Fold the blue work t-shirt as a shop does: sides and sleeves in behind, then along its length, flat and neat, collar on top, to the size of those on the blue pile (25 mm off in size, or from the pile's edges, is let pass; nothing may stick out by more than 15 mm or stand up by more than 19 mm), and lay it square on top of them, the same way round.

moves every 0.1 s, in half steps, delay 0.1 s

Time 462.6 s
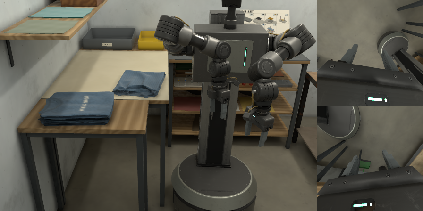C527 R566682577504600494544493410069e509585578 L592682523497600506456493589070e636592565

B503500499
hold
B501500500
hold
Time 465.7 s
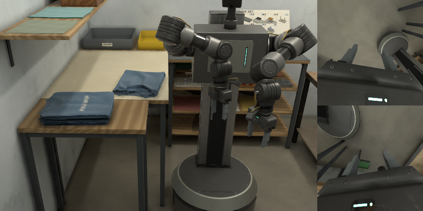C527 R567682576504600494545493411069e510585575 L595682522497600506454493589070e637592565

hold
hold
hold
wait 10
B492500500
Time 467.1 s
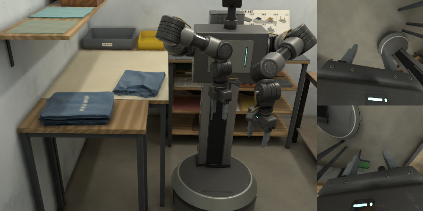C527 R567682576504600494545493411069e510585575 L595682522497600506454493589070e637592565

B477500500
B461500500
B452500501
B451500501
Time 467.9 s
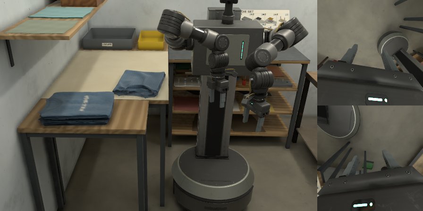C527 R569682602504600493546492411069e512585601 L597681549497600505454494589070e639592591

B502500527
R504498502 L504498502 B500500543
L506496505 B500500556
R505498503 B500500565
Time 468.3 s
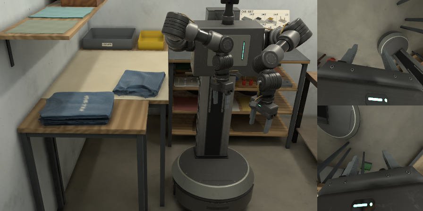C527 R578682599504600494553493416069e524585592 L610682549496600506446493584070e651592597

L503500499 B500500571
L501502498 B500500574
B500500574
B500500568
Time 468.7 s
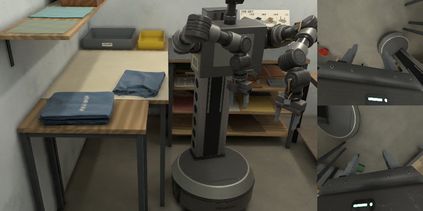C527 R599682598505600495570493429069e548585580 L642682556495600505430493571070e672592612

B500500561
B500500548
B500500535
B500500519
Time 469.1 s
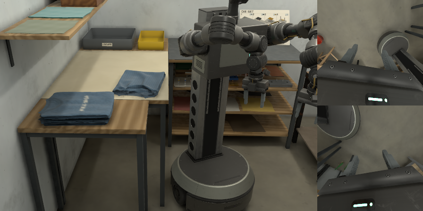C527 R616682601506600496581493441069e566585575 L665682566494600504419493558070e684592625

R496500500 L496498500 B501500504
L495500497 B506500491
B513500480
B520499471
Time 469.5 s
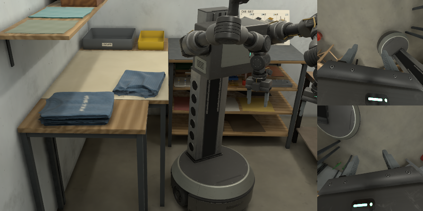C527 R617682601506600496581493442069e565585573 L665682566494600503419493558070e683592621

R500502496 L500502496 B526499461
B533499454
R496500498 B538498447
B544498438
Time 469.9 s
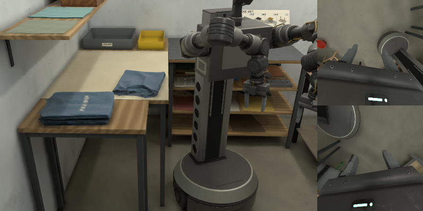C527 R609682587506600495574493433069e554585565 L654682547495600504426493567070e677592598

L496502498 B548497431
B553496426
B555496421
L496500498 B557496421
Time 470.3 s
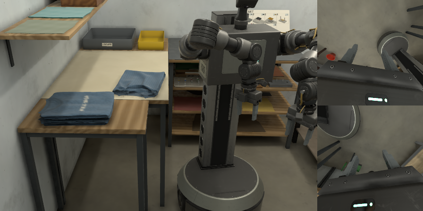C527 R592682566504600494558493419069e533585556 L627682517496600505442493581070e660592561

B558495418
B560495416
B560495417
L498500499 B558496421
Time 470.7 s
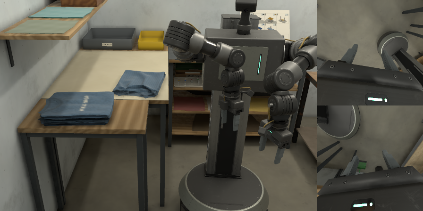C527 R567682546503600493537493407069e507585551 L589682490497600506463493593070e632593525

B557496421
B553496425
B549496430
B545497437
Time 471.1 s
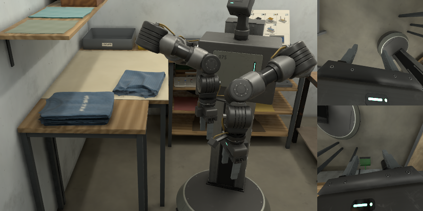C527 R540682533501600493514493401069e483585552 L549682474499600507485493599070e599593499

B540497444
B535498451
L504498502 B529498460
B523498470
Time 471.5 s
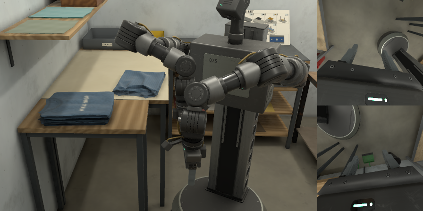C527 R520682528500600493499493400069e468585555 L519682468500600507501493600070e574592486

B516499478
L504498500 B509499489
R504498500 B503499494
B500499493
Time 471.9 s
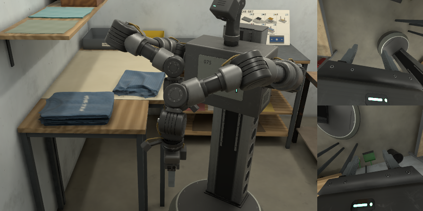C527 R512682527500600493493493400069e464585556 L509682467501600507506493600070e567592482

B500499487
B501499480
B501499474
L497500501 B501499469
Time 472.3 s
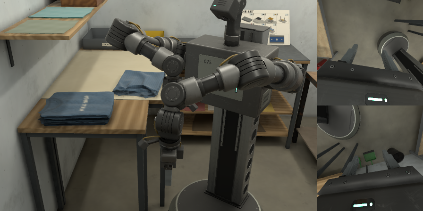C527 R510682529500600493489493401069e462585562 L504682470500600507510493599070e562592483

B502499463
B503499458
L497500501 B503499453
R497500501 B503499448
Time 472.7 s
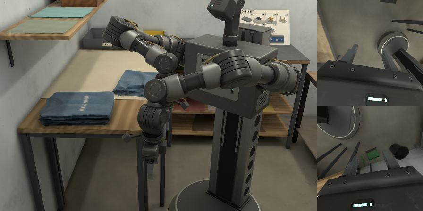C527 R502682537499600493478493403069e457585576 L489682479501600507521493597070e547592485

B504499443
B504499439
B504499434
L499500502 B504499430
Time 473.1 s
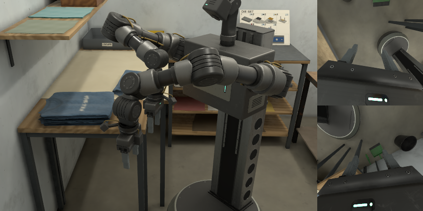C527 R491682551498600493462493408069e454585597 L468682495502600506538493592070e526593492

B505499426
R499500502 B505499423
B505498419
B504498417
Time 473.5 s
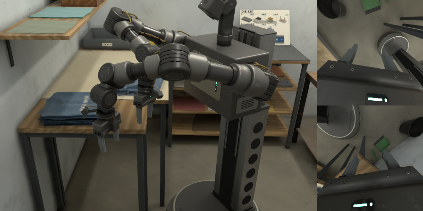C527 R481682570496600494443493418069e455585625 L446682521504600506557493582070e501593506

B505498416
L502498501 B505498414
B505498414
B505498414
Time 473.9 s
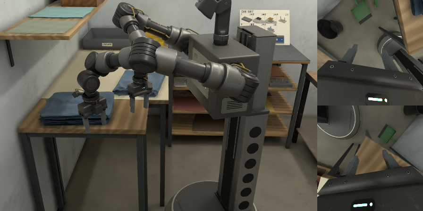C527 R475682595495600495424493435069e463585654 L430682556505600505576493565070e479593528

B505498411
R502500501 B504498413
R502500501 B504498412
B505498415
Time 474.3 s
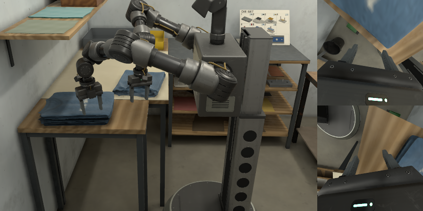C527 R476682621494600496410493457069e479585681 L422682595506600503590493544070e462593555

B505498415
B504498418
B504497420
B504497423
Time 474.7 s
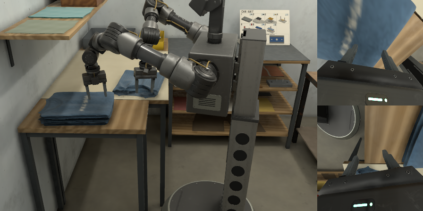C527 R483682644493600498402493480069e501585702 L424682632507600501598493520070e453593583

B504497426
B504497431
B504497434
B503497440
